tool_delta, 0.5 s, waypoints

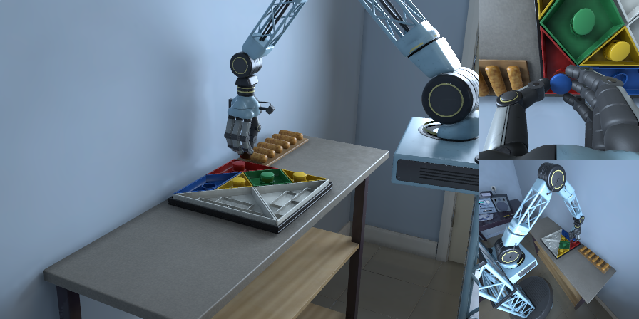R 24 694 1992, 0 100 0, -54 0 -84, 36, tips 0 -28 176, 30 20 176, 0 32 179, -30 19 176. Camera 805, 0 35 94, 100 0 0

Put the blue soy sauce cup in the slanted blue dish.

R480643509500500496486t500511497i500499500m500482495r500500500
